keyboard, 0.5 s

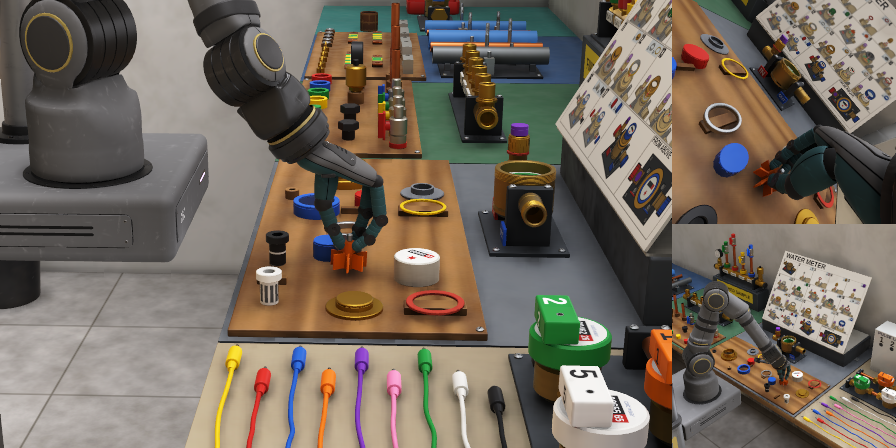R 14 398 1110, 0 100 0, 99 0 14, 4, tips 13 30 104, 20 46 106, 5 48 105. Base. Camera 1264, 0 32 95, 100 0 0

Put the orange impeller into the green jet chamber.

> d81 r44 w55 x4 index 0 -1 0 middle -1 -2 -1
